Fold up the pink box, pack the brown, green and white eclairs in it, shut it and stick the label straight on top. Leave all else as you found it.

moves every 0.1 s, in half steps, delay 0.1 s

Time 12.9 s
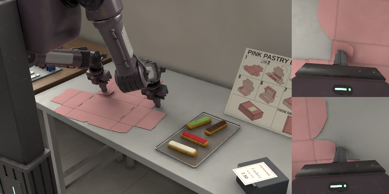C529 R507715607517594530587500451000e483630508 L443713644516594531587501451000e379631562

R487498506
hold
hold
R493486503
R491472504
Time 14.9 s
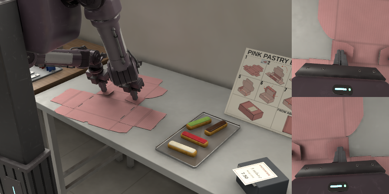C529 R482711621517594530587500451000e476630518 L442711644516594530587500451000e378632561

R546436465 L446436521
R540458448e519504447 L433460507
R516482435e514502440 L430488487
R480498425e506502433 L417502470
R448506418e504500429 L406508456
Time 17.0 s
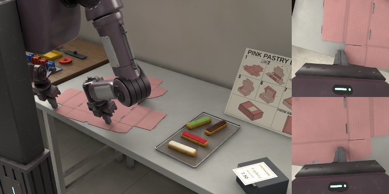C529 R454715573517594530587500451000e484629485 L389715610516594530587501452000e353624517

L515494499
L513484499
L514472496
L521462492
L528454489
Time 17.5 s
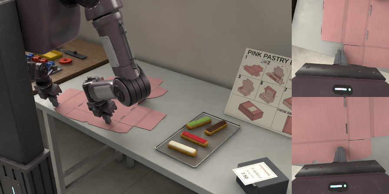C529 R454715573517594530587500451000e484629485 L390712610515594530588501452000e353624516

L540454481
L552460475
L566476467
L579496461
L573518463
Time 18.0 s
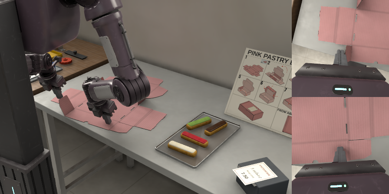C529 R454715573518594530587499451000e484629485 L399701605516594530587501451000e349622514

L562532467
L545544474
R504508498 L530550484
R515494491 L515546491
R535478481 L505534496
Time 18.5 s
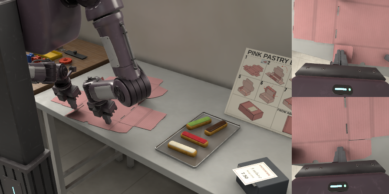C529 R454715573517594530587500451000e484629485 L414710597516594530587501451000e353624517

R560476467 L501518497
R581488455
R589496454
R586500457500502500500e531462448
R564514467e521474470
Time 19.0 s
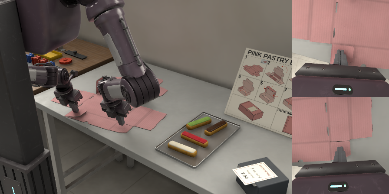C529 R473711562517594530587500451000e493619469 L415714596517594531587500451000e354625518

R536526483
R513526494
R501516502
R488506508
R481504511
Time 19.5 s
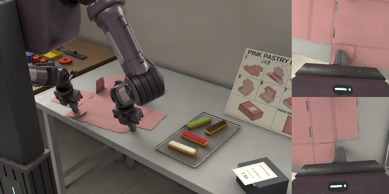C529 R480715558517594530587500450000e493618468 L415713596516594531587501451000e355625518

R477502513
R485498511
R493486508
R493476508
R493480508
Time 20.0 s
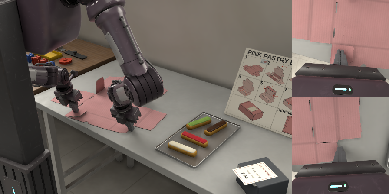C529 R478714559518594529587499450000e493619469 L415714596516594531587501451000e354625518

hold
hold
hold
R487478510
R478458515
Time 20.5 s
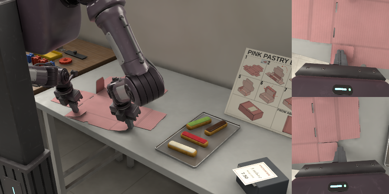C529 R478712559518594529587499450000e493619468 L415713596516594531587501452000e354625518

R465452523
R452458529
R435472540
R423494547
R428518545
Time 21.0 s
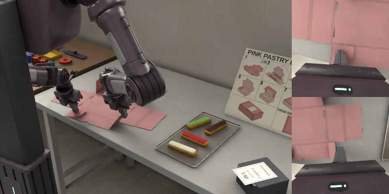C529 R469701564518594529587499450000e493620471 L415713596516594531587501452000e354625518

R439532535e479528554
R454544524e477524544
R468550517e472518531
R482546509e477512517
R495530503 L499508498
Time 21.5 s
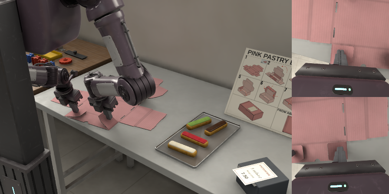C529 R454712574517594530587500450000e486628486 L415714596517594530587500451000e354625518

R504488498 L494480501
R510450493 L489448505
R523420487 L477420513
R528416480500494500540 L473416513
R519442484494466492540 L501440511
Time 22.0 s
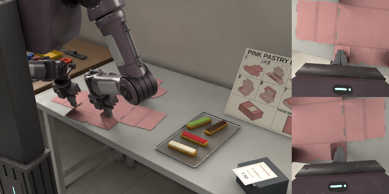C529 R457702572517594530587500451000e492624480 L412701598516594530587500451000e349623516

R506470489488436484540 L538470511502500499540e515518528
R504478494486424480540 L566492522501500502540e538530548
R503480492483422479540 L582504528501500502540
R502488490483422479540 L586514532501500502540
R502498486484420481540 L584522533501500502540
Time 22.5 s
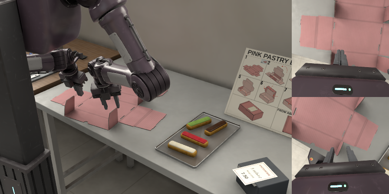C529 R459694569514595528599484504047e498621479 L424696603516594530587501451004e356628525

R501512488484422481500 L581526535501500502540e557518568
R499522494486422480500 L578528534500502500540e544514574
R497526499486424480500 L570540531500502500540e539508572
R496526500485430483500 L561550526502500499540e534502568
R496526500490458489500 L534552515502500499540e522500547
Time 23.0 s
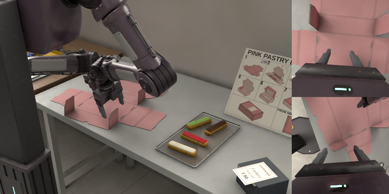C529 R460697567513596524564474572087e503619484 L447704612514594531587503451070e371633544

R496526497498486496500 L511548504e515500522
R496526497500498500500 L498540496e511500508
R496524497 L498530496e505498511
R497522499 L496524497e503500512
R501516502
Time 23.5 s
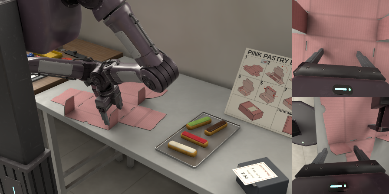C529 R459704567513597522547475584087e504619490 L452714615515594532587502451109e374632551

R504508503
hold
L496520495502500508500
hold
hold
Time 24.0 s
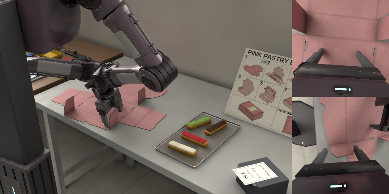C529 R460706567513597522548475584087e504620490 L452715615517594531587501450109e374633551

hold
R500500500
hold
R499502503
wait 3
R504498509
R507496519
